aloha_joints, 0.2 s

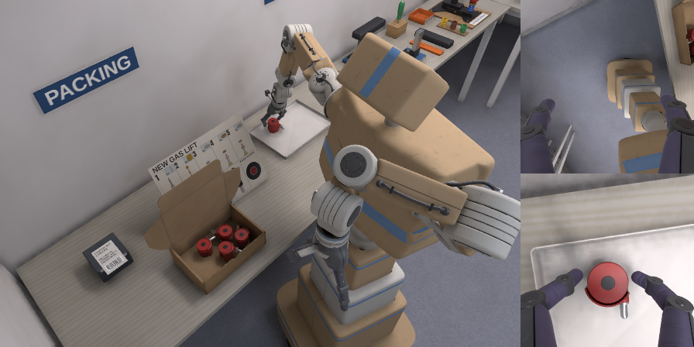R joints 59 102 -141 88 -1 -11 -110, 8 -721 51, 5 -34 -94, -99 -16 0, 60, tips 0 -38 146, 0 38 146. L joints 152 25 -118 101 -84 53 -115, 334 237 495, 0 0 -100, 0 -100 0, 126, tips 0 75 146, 0 -74 147. Torso joints 565. Base. Camera 602 569 1276, -25 -62 -74, -91 41 -4
[2.646, 0.432, -2.063, 1.767, -1.467, 0.922, -2.007, 1.00, 0.000, 0.075, 0.146, 0.000, -0.074, 0.147, 1.029, 1.786, -2.469, 1.540, -0.013, -0.190, -1.922, 0.47, 0.000, -0.038, 0.146, 0.000, 0.038, 0.146, 0.565, 0.000, 0.000, 0.000]

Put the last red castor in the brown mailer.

[2.646, 0.433, -2.063, 1.767, -1.467, 0.922, -2.006, 1.00, 0.000, 0.075, 0.146, 0.000, -0.074, 0.147, 1.029, 1.786, -2.469, 1.541, -0.013, -0.190, -1.923, 0.41, 0.000, -0.033, 0.146, 0.000, 0.033, 0.146, 0.565, 0.000, 0.000, 0.000]
